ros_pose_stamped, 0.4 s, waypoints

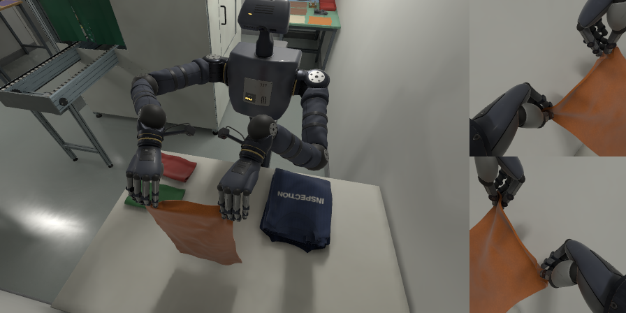R 754 -98 1262, 51 8 -85, 74 46 49, 0, tips 17 39 125, 21 55 127, 4 49 125, -13 47 122, -28 49 109. L 727 99 1270, 51 8 -85, -84 22 -49, 0, tips 15 -45 124, 23 -53 126, 3 -47 125, -13 -47 121, -28 -49 109. Base. Camera 959 200 1767, -62 -23 -75, -34 94 -1
right_pose: {position: {x: 0.7540, y: -0.0975, z: 1.2618}, orientation: {x: 0.492, y: 0.827, z: 0.173, w: 0.208}}
right_gripper: {position: 0.0000}
right_thumb: {thumb_x: 0.0168, thumb_y: 0.0388, thumb_z: 0.1246}
right_index: {index_x: 0.0210, index_y: 0.0549, index_z: 0.1269}
right_middle: {middle_x: 0.0036, middle_y: 0.0488, middle_z: 0.1249}
right_ring: {ring_x: -0.0127, ring_y: 0.0472, ring_z: 0.1217}
right_little: {little_x: -0.0280, little_y: 0.0491, little_z: 0.1092}
left_pose: {position: {x: 0.7268, y: 0.0985, z: 1.2705}, orientation: {x: -0.608, y: 0.747, z: -0.136, w: 0.233}}
left_gripper: {position: 0.0000}
left_thumb: {thumb_x: 0.0149, thumb_y: -0.0447, thumb_z: 0.1239}
left_index: {index_x: 0.0227, index_y: -0.0531, index_z: 0.1264}
left_middle: {middle_x: 0.0025, middle_y: -0.0474, middle_z: 0.1254}
left_ring: {ring_x: -0.0128, ring_y: -0.0473, ring_z: 0.1212}
left_little: {little_x: -0.0277, little_y: -0.0486, little_z: 0.1095}
base: {forward: 0.0000, left: 0.0000, turn_left: 0.000}

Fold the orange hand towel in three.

right_pose: {position: {x: 0.7744, y: -0.1289, z: 1.2379}, orientation: {x: 0.507, y: 0.822, z: 0.163, w: 0.202}}
right_thumb: {thumb_x: 0.0193, thumb_y: 0.0729, thumb_z: 0.1065}
right_index: {index_x: 0.0191, index_y: 0.0309, index_z: 0.1161}
right_middle: {middle_x: 0.0047, middle_y: 0.0411, middle_z: 0.1205}
right_ring: {ring_x: -0.0127, ring_y: 0.0477, ring_z: 0.1215}
right_little: {little_x: -0.0279, little_y: 0.0494, little_z: 0.1092}
left_pose: {position: {x: 0.7509, y: 0.0679, z: 1.2519}, orientation: {x: -0.602, y: 0.755, z: -0.136, w: 0.219}}
left_thumb: {thumb_x: 0.0191, thumb_y: -0.0769, thumb_z: 0.1059}
left_index: {index_x: 0.0189, index_y: -0.0316, index_z: 0.1165}
left_middle: {middle_x: 0.0050, middle_y: -0.0382, middle_z: 0.1204}
left_ring: {ring_x: -0.0127, ring_y: -0.0471, ring_z: 0.1211}
left_little: {little_x: -0.0276, little_y: -0.0486, little_z: 0.1095}
